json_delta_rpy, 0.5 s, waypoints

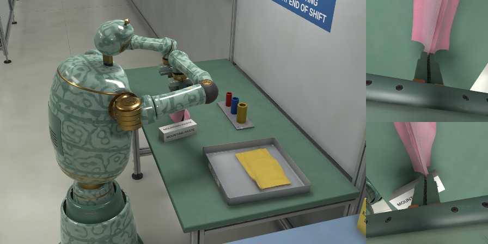R 472 20 129, 10 -2 -99, 96 -27 10, 2. L 526 229 111, 8 -4 -100, -96 27 -9, 3. Base. Camera -387 -1517 1048, 42 75 -50, 87 -49 0

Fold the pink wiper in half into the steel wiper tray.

{"right": {"position": {"x": 76.4, "y": -66.2, "z": 38.6}, "rotation": {"roll": -1.7, "pitch": -8.5, "yaw": 10.9}, "grip": 0.01}, "left": {"position": {"x": 31.3, "y": -50.6, "z": 56.8}, "rotation": {"roll": -1.2, "pitch": -8.3, "yaw": 8.2}, "grip": 0.04}, "base": {"forward": 0.0, "left": -0.1, "turn_left": 0.0}}
